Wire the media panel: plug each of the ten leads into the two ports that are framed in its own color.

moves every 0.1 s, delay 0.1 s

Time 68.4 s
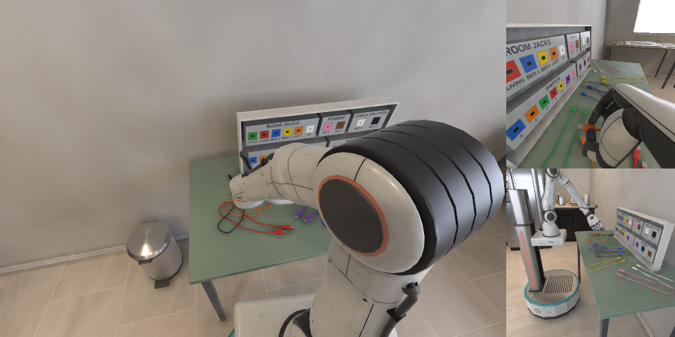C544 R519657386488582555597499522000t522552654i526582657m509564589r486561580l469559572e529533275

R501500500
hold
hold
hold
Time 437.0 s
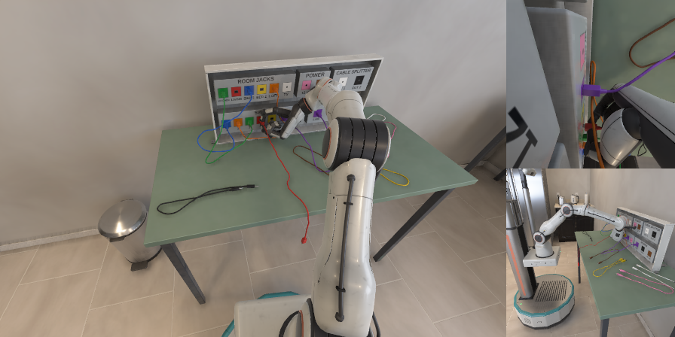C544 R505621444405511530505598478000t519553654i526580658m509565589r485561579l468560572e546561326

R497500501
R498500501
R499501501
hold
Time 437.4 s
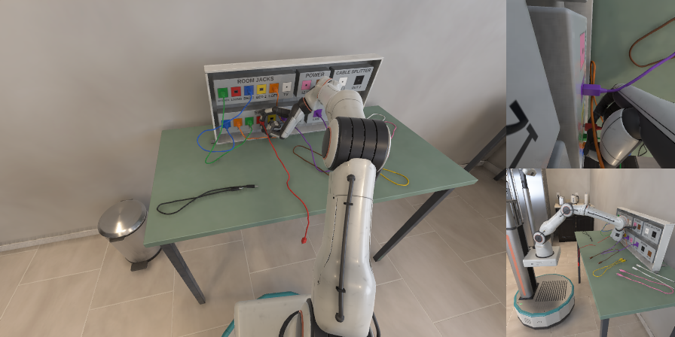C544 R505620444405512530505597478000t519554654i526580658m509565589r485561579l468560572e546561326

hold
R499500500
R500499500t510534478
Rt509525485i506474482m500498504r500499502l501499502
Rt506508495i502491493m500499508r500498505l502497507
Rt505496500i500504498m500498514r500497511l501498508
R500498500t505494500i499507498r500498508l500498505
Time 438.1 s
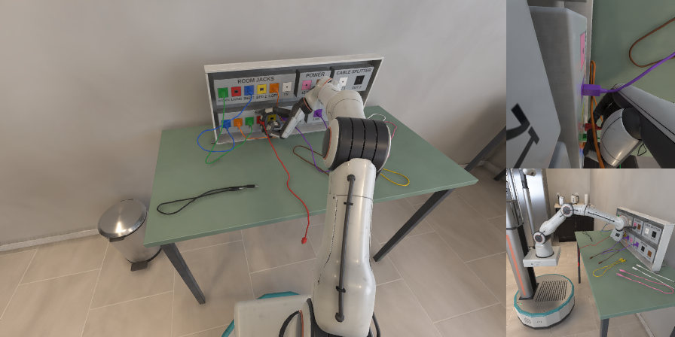C544 R505620444405512530505597478000t521552654i526581657m509562597r486559585l469557578e546561326

Rt505494501i499507500r500499506l500499502
Ri499504500m500500503r500500506l500500502
R500499499t500499500i500501500m500500502r500500504l501500502
R500499498i500499500r500500503l501500502
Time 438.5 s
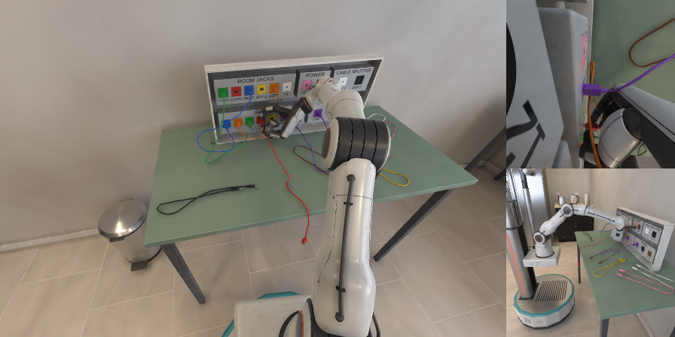C544 R505620444405512530505597478007t525546655i525588656m509562605r486558593l469557581e546561326

R500500495504498501500l501500502
R501500492509497502500
R502501490511497503500i500499500l501499502
R501501490511498503500
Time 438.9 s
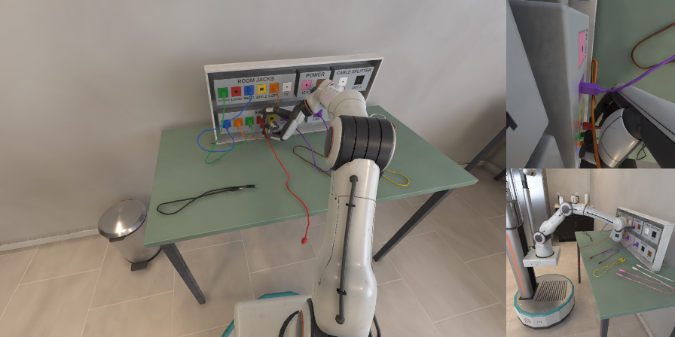C544 R505620441404506528503599488006t525547654i525587657m509562605r486557594l470556584e547558323

R501501491510498502500
R501500492508498502500
R501500495505499501500
hold
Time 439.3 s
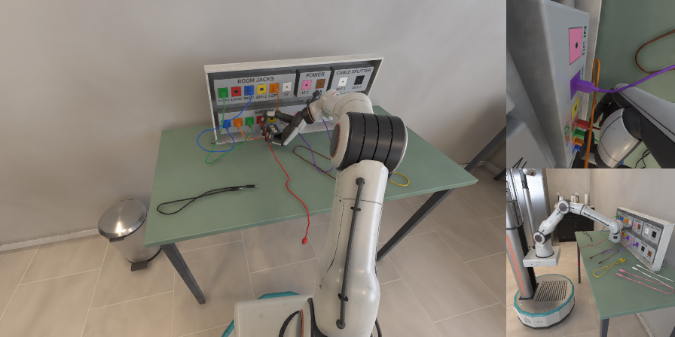C544 R506621438403500526500600500006t525547654i525587657m509562605r486557594l470555584e547555320

hold
R500499499t500502500i500497500
Rt500504500i501495500
Rt500504500
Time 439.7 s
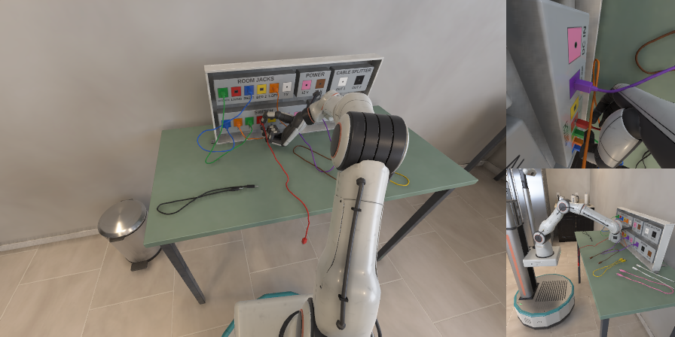C544 R506621438403500526500600501003t525548654i525584657m509562605r486557594l470555584e547555319

Rt500504500i501495500
Rt500503500i500495500
Rt500503500i500495500
Rt500503500i500500499
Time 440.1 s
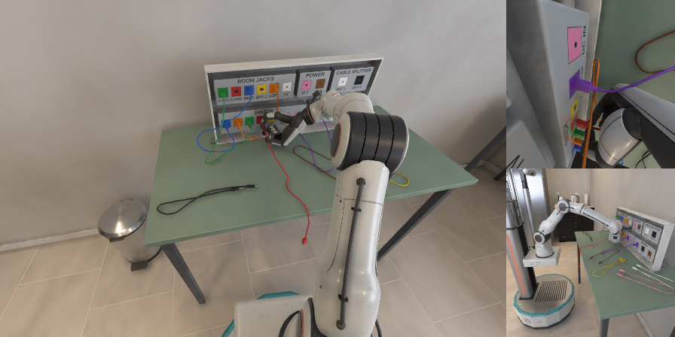C544 R506621438403500526500600501000t525553655i526579657m509562605r486557594l470555584e547555319

Rt500499500
Rt501511494i502487493m500500498r500500497l500500499
Rt503523486i505475485m500499495r500500496l500500496
Rt504528483i506471481r500500496l501501496
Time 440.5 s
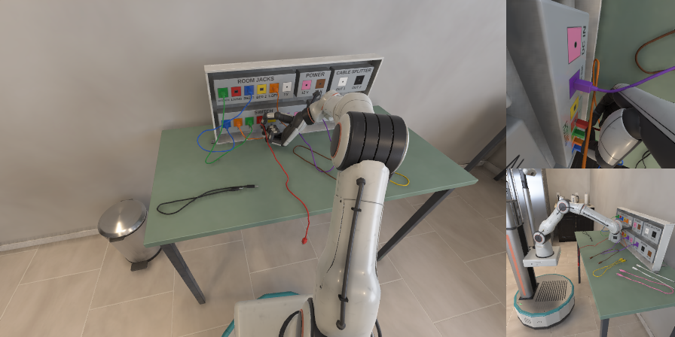C544 R506621438403500526500600500000t525553655i526579657m509562603r486557592l470556583e547555319

Rt504525485i506474483m500500495r500500496l502501496
Rt503522488i505477487m500500495r500500496l501501496
R500498502t502518490i504481489r500500496
R500498505m500500496r500501496l500501497
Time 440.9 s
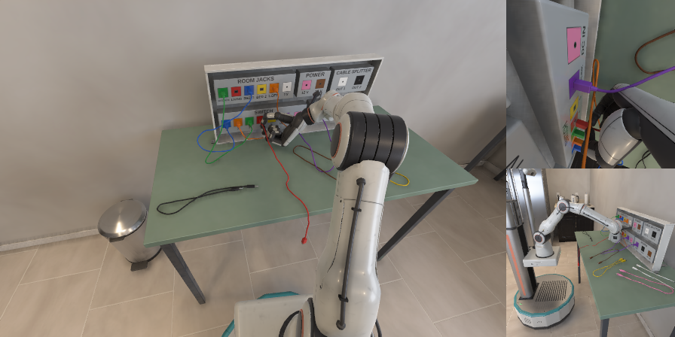C544 R506621438403500526500600500000t524553655i526579658m509561597r486557587l470557578e547555320

R499498507t503522488i505477486m500500496r500501496l500501497
R498498508t504525485i506474483m500500496r500501496l500501497
R498496507t505528483i506471480m500501496r500501496l500501497
R498495507t506532480i507469477
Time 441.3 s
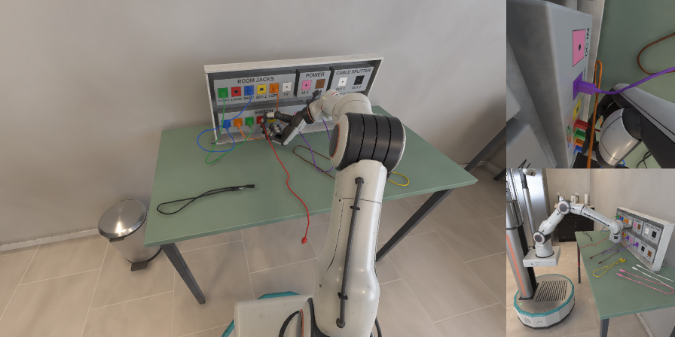C544 R506621440403501526501600500000t523554655i526579658m509562592r486558582l469558574e547556321

R499497507t507534478i508466474m500502498r499502498l500501498
R500499507m500502498r499502498
R499501508
R497503508r500502499
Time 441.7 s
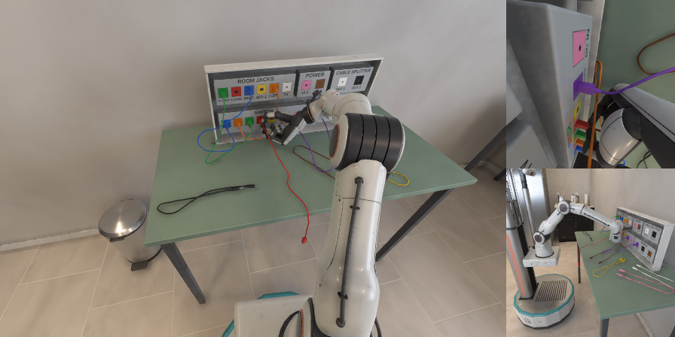C544 R506621441404500526500600500000t522554655i526579658m509564589r486560580l469559572e547556322

R495501507
R494498507
R495496507
R497495508
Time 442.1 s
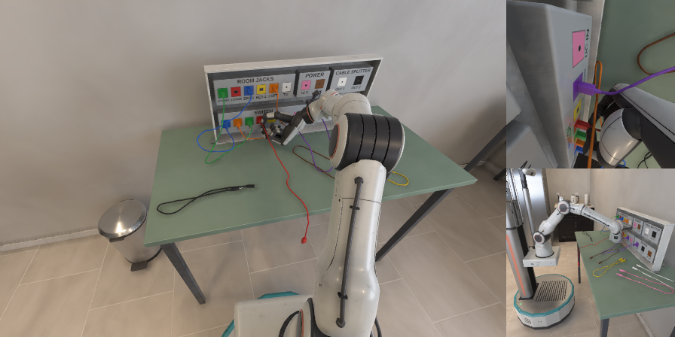C544 R506621440404501527501600500000t521554655i526580658m509564589r486561579l469559572e547556322

R497497508
R497499508
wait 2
R498499502
R500499498
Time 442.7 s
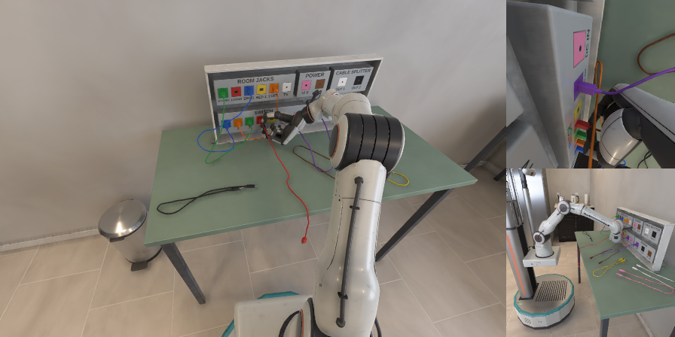C544 R506620441404500527500600500000t521554655i526580658m509564589r486561579l469559572e547556321

R500499498t507525485i506474482m500499504r500499502l501499502
Rt504507495i502492493m500497510r500498504l501497508
Rt502494499i499506498m500498509r500497512l501498507
R500499500500499500500t502492500i499508499r500498507l501498509
